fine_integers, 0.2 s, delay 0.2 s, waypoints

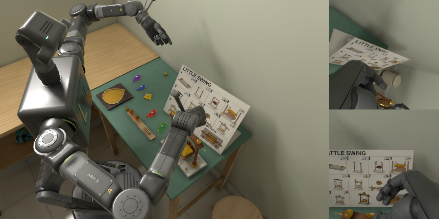R 473 -57 331, -22 52 -82, 94 34 -3, 16, tips 15 31 125, 24 62 126, 7 63 125, -10 40 66, -21 39 59. L 435 280 467, 33 -94 2, -55 -18 82, 20, tips 15 -22 124, 15 -72 126, 6 -44 74, -10 -40 66, -21 -39 60. Base. Camera 297 -648 1110, 9 63 -77, 99 -13 0
47278,-5748,33105,-15069,-21172,-4279,1604,1513,3123,12457,2400,6203,12581,664,6251,12482,-977,3995,6585,-2103,3946,5918,43544,27959,46745,15850,-2218,7504,2028,1470,-2235,12443,1522,-7171,12572,606,-4355,7387,-983,-4010,6588,-2103,-3882,6006,0,0,0

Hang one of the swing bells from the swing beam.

47298,-5728,33181,-15068,-21170,-4280,1607,1512,3113,12459,2401,6178,12585,659,6221,12483,-985,4090,6471,-2148,3960,5821,43515,29553,47777,14215,797,6903,1997,1497,-2273,12442,1489,-7103,12562,601,-4354,7385,-970,-3965,6551,-2078,-3870,6006,2,-7,-1
